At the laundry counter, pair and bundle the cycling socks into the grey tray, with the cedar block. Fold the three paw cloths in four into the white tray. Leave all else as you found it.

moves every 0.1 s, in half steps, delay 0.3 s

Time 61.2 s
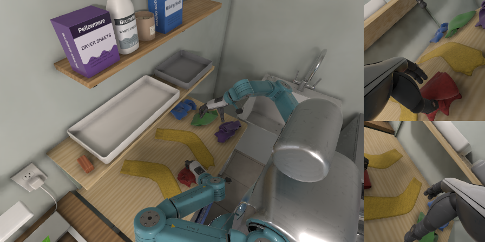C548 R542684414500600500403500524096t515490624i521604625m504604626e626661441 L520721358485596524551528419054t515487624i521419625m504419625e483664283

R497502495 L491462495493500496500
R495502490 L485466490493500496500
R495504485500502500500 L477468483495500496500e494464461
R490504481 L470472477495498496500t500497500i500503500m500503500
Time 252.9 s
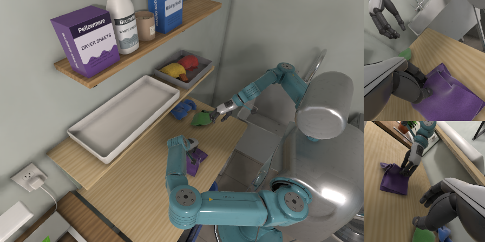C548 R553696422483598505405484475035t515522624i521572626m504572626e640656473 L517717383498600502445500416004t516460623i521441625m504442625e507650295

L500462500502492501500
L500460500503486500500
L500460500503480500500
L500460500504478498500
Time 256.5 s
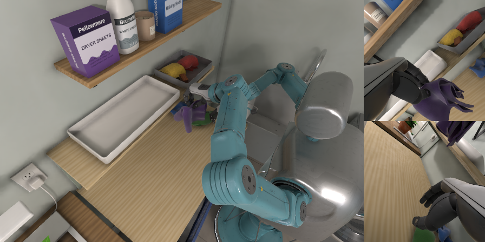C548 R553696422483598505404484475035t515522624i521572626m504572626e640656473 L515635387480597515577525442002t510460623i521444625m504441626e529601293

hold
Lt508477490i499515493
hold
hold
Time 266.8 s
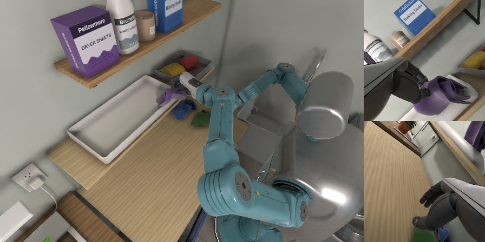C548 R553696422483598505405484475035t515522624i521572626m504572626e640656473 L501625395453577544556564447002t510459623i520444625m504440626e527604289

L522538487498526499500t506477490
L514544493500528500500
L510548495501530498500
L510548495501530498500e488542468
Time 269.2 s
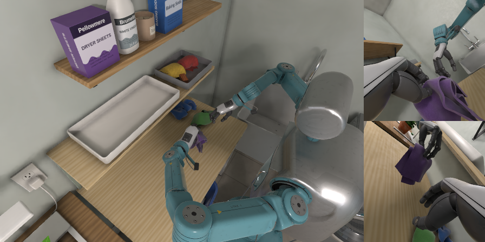C548 R553696422483598505404484475035t515522624i521572626m504572626e640656473 L521686389529573562470569434002t515460623i523444625m504442626e511639280

L502534507503512500500
L502520504501508498500
L502508501
hold
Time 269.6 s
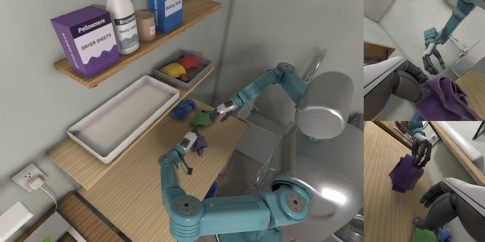C548 R553696422483598505404484475035t515522624i521572626m504572626e640656473 L523698390538570561463572441002t515460623i523444625m504442626e508648287

hold
L500500500
hold
hold
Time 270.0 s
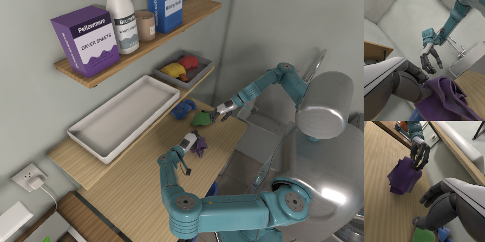C548 R553696422483598505405484475035t515522624i521572626m504572626e640656473 L523699391540569560462572442002t515460623i523444625m504442626e507650290

L500502497
L497504495
L495508493502502501500
L493512489
L493516486501500498500
L490520484501500498500
L487522481
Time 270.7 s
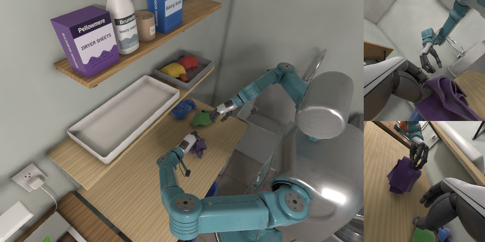C548 R553696422483598505404484475035t515522624i521572626m504572626e640656473 L522701390540569560461572443002t515460623i523444625m504442626e507651289

L485524477501500498500
L484524476
L484524476
L485522477503502500500
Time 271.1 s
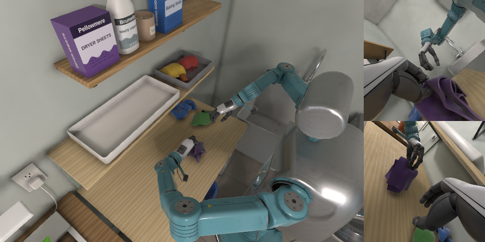C548 R553696422483598505404484475035t515522624i521572626m504572626e640656473 L520705386540569561462573443002t515460623i523444625m504442626e508653288

L485522477e503526487
L484522476501500498500
L482522474
L484520476501500498500
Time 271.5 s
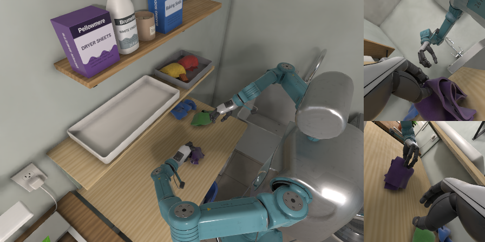C548 R553696422483598505404484475035t515522624i521572626m504572626e640656473 L517710381541567562462574445002t515460623i523444625m504442626e508657286

L484522476
L482520474
L482520474503500500500
L482518474
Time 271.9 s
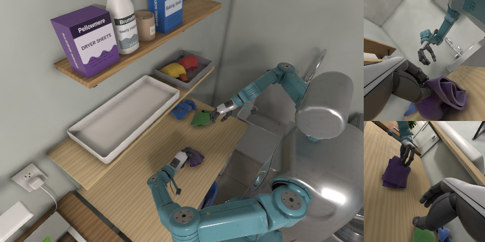C548 R553696422483598505405484475035t515522624i521572626m504572626e640656473 L513715375542566562463575445002t515460623i523444625m504442626e509661284

L482516474
L482516474
L482516474
L482514472501500498500
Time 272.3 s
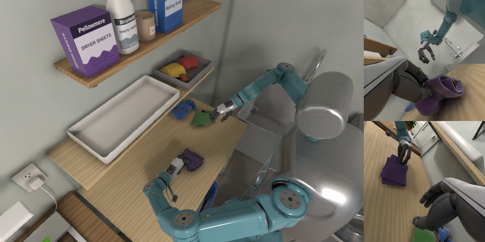C548 R553696422483598505404484475035t515522624i521572626m504572626e640656473 L509719370542565563463576446002t515460623i523444625m504442626e509664282

L482514472
L482514474
L484514479
L489510482
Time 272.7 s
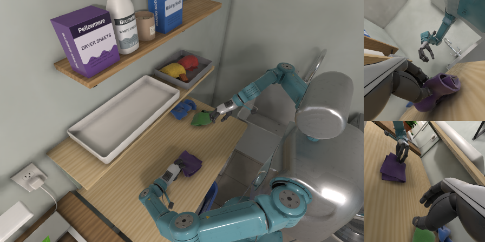C548 R553696422483598505405484475035t515522624i521572626m504572626e640656473 L505722364542565563464576446002t515460623i523444625m504442626e510666281

L490506487501502498500
L493506489
L495504493
hold
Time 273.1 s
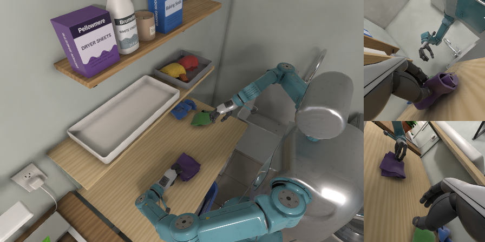C548 R553696422483598505405484475035t515522624i521572626m504572626e640656473 L502724359542565564464576446002t515460623i523444625m504442626e510668281

hold
hold
hold
hold
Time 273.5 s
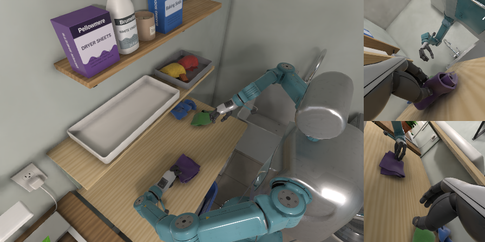C548 R553696422483598505404484475035t515522624i521572626m504572626e640656473 L501725358543564564464577447002t515460623i523444625m504442626e510669282

R497502497500502500500t500499500i500501500m500501500
R495504493500506500500t500493500i500507500m500507500 L498502499
R489508488497510500500t500488500i500512500m500512500 L497504497499500502500
R486510483496512499500t501484500i500516500m500516500 L498506496
R481512479494514500500t501483500i500516500m500516500 L497506495497500503500
R478512476494518500500 L497506495
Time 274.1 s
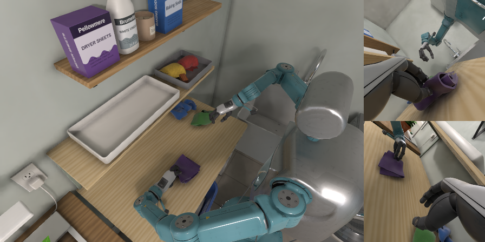C548 R553697421483598506404484477039t515520624i521574626m504574626e639656473 L501725358543564564464577447002t515460623i523444625m504442626e510669282

R477514475494518500500t500494500 L497506495496498502500
R477516475494518500500 L497508495
R477516475493518499500 L497506495499500502500
R478518473493518499500 L498504496499500502500
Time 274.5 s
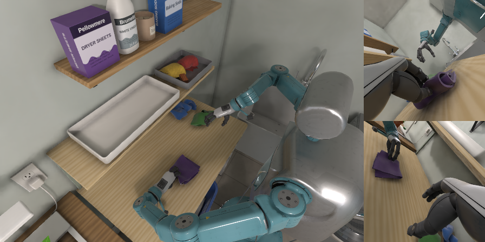C548 R549699417483599503402484488076t515501625i521593626m504593626e631659472 L500726357542566563463575446002t515460623i523444625m504442626e510669282

R476520472494518500500 L498502499
R475522474494518500500 L500500500497500500500i497516493
R475524474493518499500 L502498501t502485494i497510496m500506497
R478526473494520498500 L503496503t501500499i498500499m500499499
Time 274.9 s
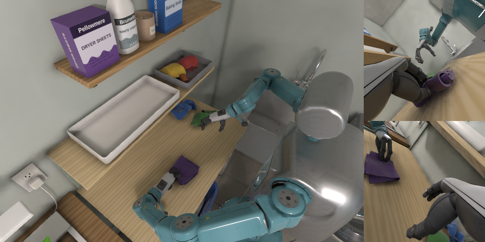C548 R544703411484599500401484502080t515500625i521594626m504594626e621662468 L500728356540568562462574444002t515460623i523444625m504442626e510669281

R476528472496518499500 L502496504t500510501i498493500m500495499
R475528474494518500500 L502496504t501511501i499492500m501494499
R475528474493518499500 L502496504t501510501i499493500
R476526472493518499500 L503494503t500504500i500497500m500498500
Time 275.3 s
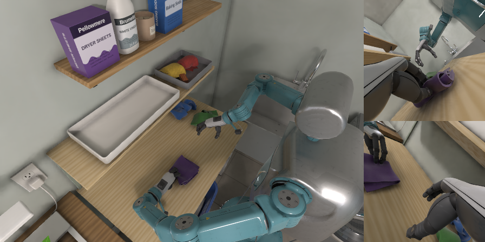C548 R539708405485599498403485517080t515500625i521594626m504594626e612667463 L500727356540568561462573443004t515461623i522443625m504441626e510669281

R476526472496518499500 L505494504t500506500i500495500m500495500
R476526472496518499500 L503494505t500509500i500491500m500490500
R480524475496516499500 L502494504
R483520480497512500500 L502494504
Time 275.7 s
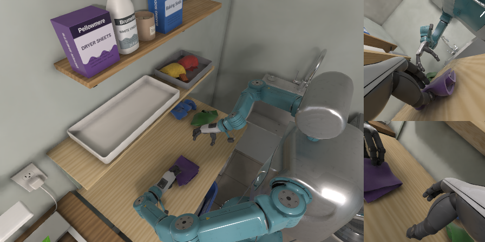C548 R533714399485599495406487531080t515500625i521594626m504594626e604673456 L501726357540568561462573443022t515472624i521435625m504435625e510668281

R489516485497508500500 L503496503
R492510491497506500500 L502498501
hold
hold
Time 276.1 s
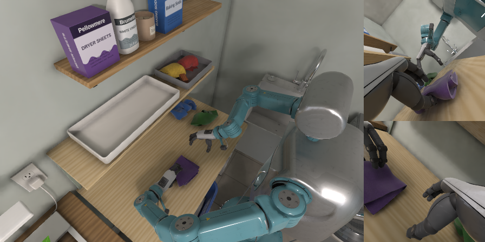C548 R529719394485599494410489542080t515500625i521594626m504594626e597677449 L501725358540568561462573443039t515480624i521426625m504426625e510667280

R500500500
hold
hold
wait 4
R498502499500502500500
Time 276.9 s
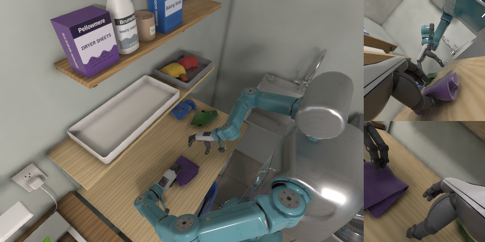C548 R528720392485599493411490544080t515500625i521594626m504594626e596678447 L501725358540568561462573443040t515481624i521426625m504425625e510667280

R495506496500504500500
R492512494498508499500
R492516491498512499500
R489520488498516499500
R488522487497516500500e481502473
R486522486497516500500e480494475
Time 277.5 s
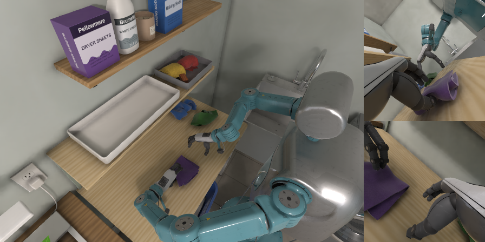C548 R527722392485599493412490547080t515500625i521594626m504594626e595678445 L501725358540568561462573443040t515481624i521426625m504425625e510667280

R486520486498514499500e480496475
R488518487498510499500e484502476
R489512488500506500500
R490508487500504500500
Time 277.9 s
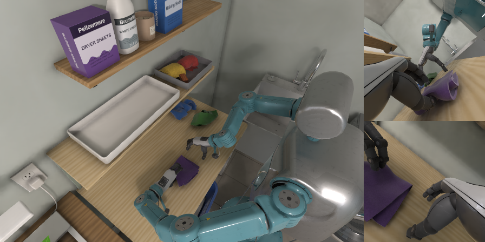C548 R524726389485599493419492557080t515500625i521594626m504594626e591679440 L501725358540568561462573443040t515481624i521426625m504425625e510667280

R492506485
R492502485
R490500487e491490489
R490500487e491488489
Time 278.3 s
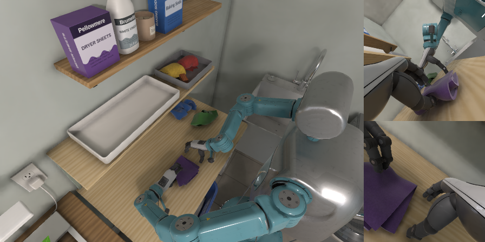C548 R522729386485599494422492562080t515500625i521594626m504594626e588680435 L501725358540568561462573443040t515481624i521426625m504425625e510667280

R492500488
R492500488
R492500488
R492500488
